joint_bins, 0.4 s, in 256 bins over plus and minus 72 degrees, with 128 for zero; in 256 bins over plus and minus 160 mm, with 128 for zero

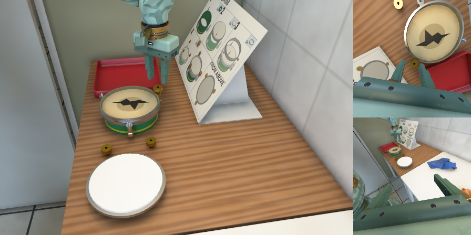R joints -3 49 7 136 -110 74 -63, 361 -187 276, 35 81 -47, 94 -34 11, 110. L joints 83 57 -102 55 -107 81 -147, 506 534 116, 0 1 -100, -86 52 0, 36. Torso joints 390. Base. Camera 570 -142 504, -1 79 -62, 100 2 0

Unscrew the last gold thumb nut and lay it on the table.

128 128 128 128 128 128 128 255 124 126 129 120 131 125 124 85 128 128 128 128
